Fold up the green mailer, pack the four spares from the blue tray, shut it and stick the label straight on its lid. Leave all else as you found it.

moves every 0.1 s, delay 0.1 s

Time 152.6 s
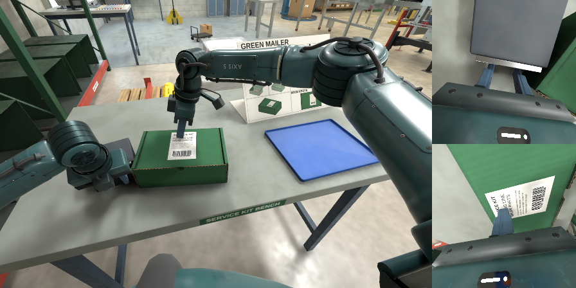C542 R474584358472596498506500400008e556522321 L432603327485594531590500543041e385567261

R549473482499500505500 L498498516500492500500
R557486481499500505500 L493499525501488501500
R559490481499500504500 L489500531502484501500
R559491479499500504500 L485499533502483500500
R559491479498500505500e560504468 L483499532502484501500
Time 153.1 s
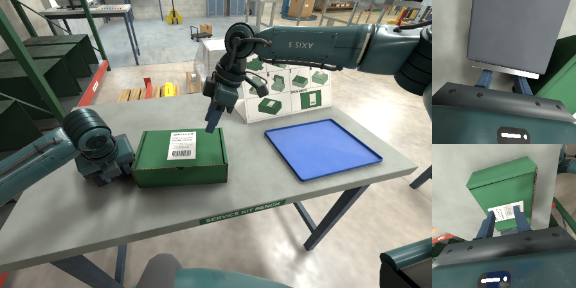C542 R501572349464593499506501400040e590520312 L430603337481594526581500559041e391567269

R559492480498500505500 L480499531501486501500
R556493481499500504500 L480499529501488501500e509491513
R535496487 L478499527502490501500
R512499495 L476500526502491501500
R500500500 L473500525501493501500
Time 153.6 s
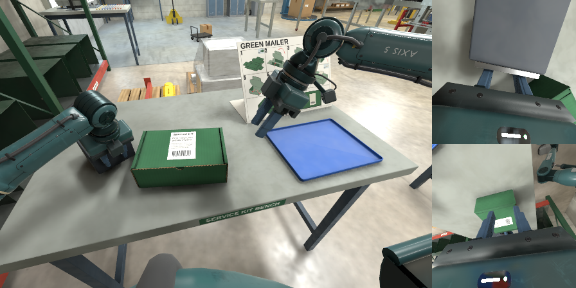C542 R525568340457590498506501400040e610524298 L422603351476594522567500574041e397563276

L472500525501495501500
L472499523502496502500
L472499522503497503500
L470500521504499504500
L470500521505501505500
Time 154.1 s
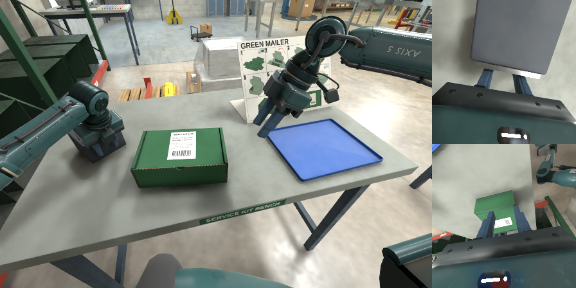C542 R526568340458591498506500400040e610524298 L410603361473594521562500578041e400560280

L469500521505503506500
L470500520505504505500
L469500520505505505500
L469500520505507505500
L469500520505509505500
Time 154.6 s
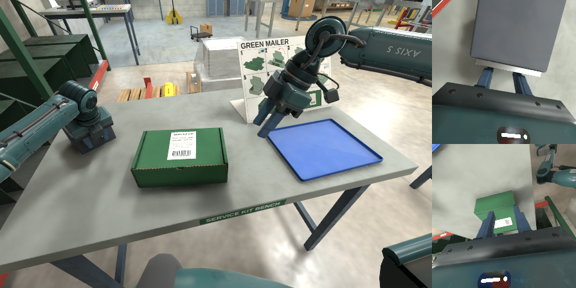C542 R526568340458591498506500400040e610524298 L397603371468590530568500573041e401558281

L471499519505510505500
L475499516504508504500
L482499512503506503500
L489499508503504502500
hold
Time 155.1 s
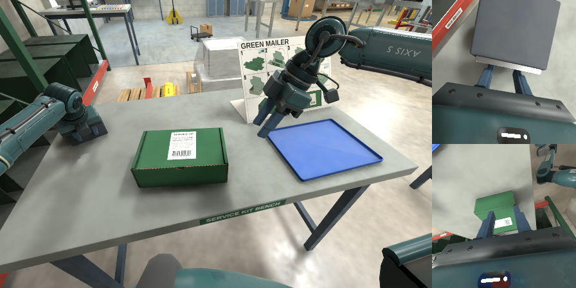C542 R526568340458591498506500400040e610524298 L387603378469587539578500562041e401557281

hold
hold
L505492485498502499509e484498490
L512482466495503497500e470497478
L512474455493503495500
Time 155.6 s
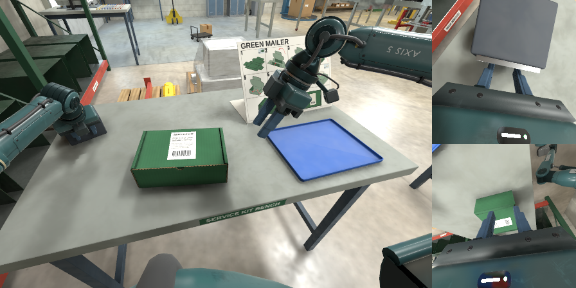C542 R526568340458591497506500400040e610524297 L388601374471588538579500561049e395557276

L505469455492503495500
L500467457492504495500
L499466457492504495500
L499466456492503495500
L498467458492503495500
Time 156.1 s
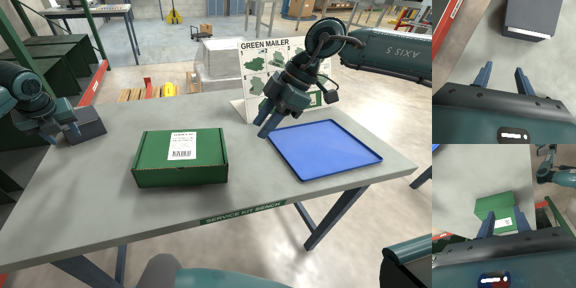C542 R526568340458591497506500400040e610524298 L390584351481594528583500556050e382552264

L499474467492503495500
L500483477492503495500
L500492488494502496500
hold
hold
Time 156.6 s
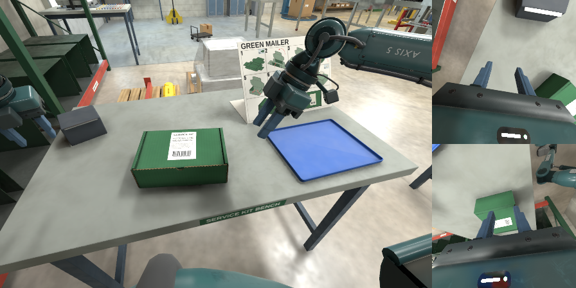C542 R526568340458591497506500400040e610524298 L389575338489598518585500552050e378549261

hold
hold
hold
hold
hold
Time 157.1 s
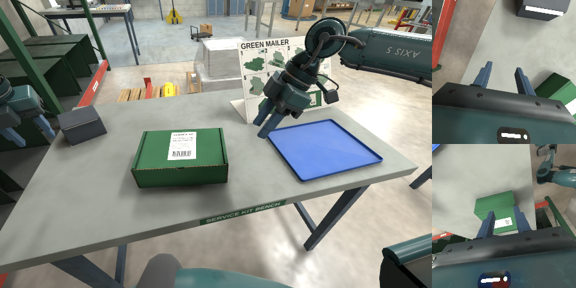C542 R526568340458591497506500400040e610524298 L389575338489598518585500552050e379549261

hold
hold
hold
hold
hold
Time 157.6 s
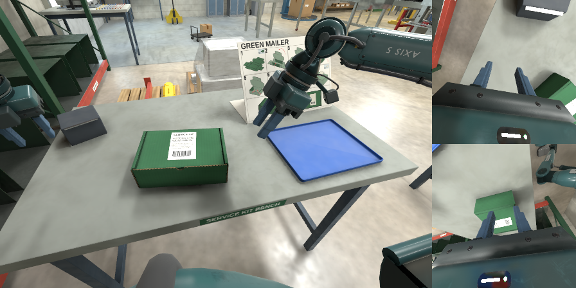C542 R526568340458591497506500400040e610524298 L389575338489598518585500552050e379549261

done
